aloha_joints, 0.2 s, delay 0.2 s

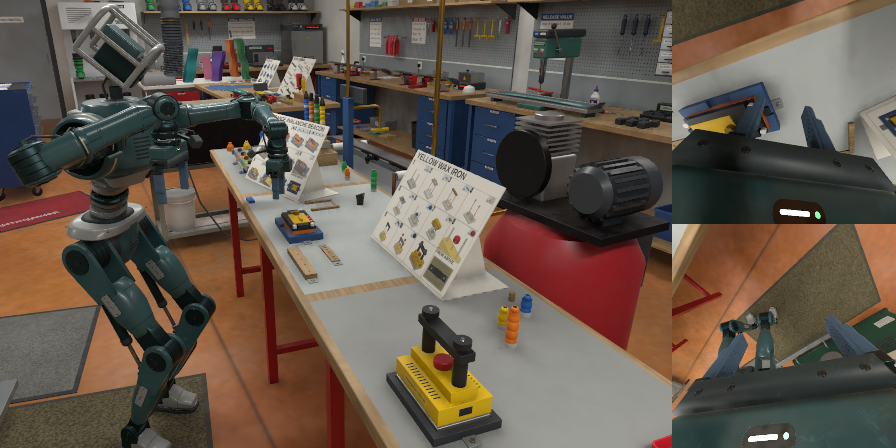R joints 109 75 -85 117 -74 108 -134, 358 -333 232, 0 0 -100, 0 -100 0, 110. L joints 96 30 -100 91 -84 83 -121, 492 116 94, -1 -2 -100, 1 100 -2, 52. Torso joints 392. Base. Camera 984 -1500 622, -17 92 -36, 98 18 -1
[1.684, 0.523, -1.746, 1.582, -1.457, 1.443, -2.112, 0.48, 1.908, 1.303, -1.492, 2.051, -1.293, 1.881, -2.345, 1.00, 0.392, 0.000, 0.000, 0.000]

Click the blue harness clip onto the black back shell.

[1.725, 0.882, -1.774, 1.999, -1.507, 1.452, -1.759, 0.58, 1.909, 1.303, -1.492, 2.051, -1.293, 1.882, -2.344, 1.00, 0.392, 0.000, 0.000, 0.000]
